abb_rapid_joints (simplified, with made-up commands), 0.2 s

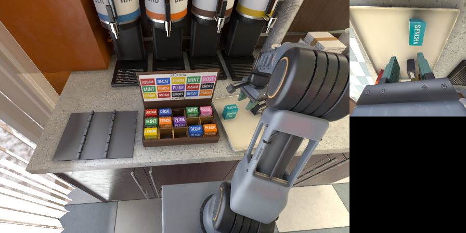R joints 24 21 104 1 55 47, 465 -175 120, 0 1 -100, 94 33 1, 43. Torso joints 496. Base. Head -4 53. Camera 14 161 646, 60 -4 -80, -7 -100 0
MoveAbsJ [23.6,20.6,104.1,0.5,55.3,46.9], v10, fine, tool0;
g_MoveTo 43.2;
Set_torso [496.0];
Set_base [0.0,0.0,0.0];
Set_head [-4.1,53.0];

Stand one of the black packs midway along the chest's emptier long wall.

MoveAbsJ [29.3,27.9,93.5,0.0,58.4,40.4], v400, fine, tool0;
Set_base [-0.1,0.0,0.0];
